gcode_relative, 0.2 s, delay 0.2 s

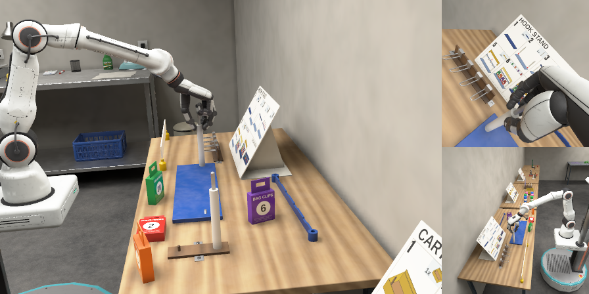R 659 195 181, 2 0 -100, 93 36 2, 15, tips 23 48 176, 34 85 177, 5 84 178, -14 59 88, -31 57 80. Base. Camera 608 -1439 616, 8 95 -31, 99 -10 -5

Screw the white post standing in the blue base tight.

G91 G1 X0.0 Y0.0 Z0.0 A0.0 B0.0 C0.0 S18.7
M100 (thumb) -1.1 -0.2 -0.2
M100 (middle) 1.6 1.1 -0.5
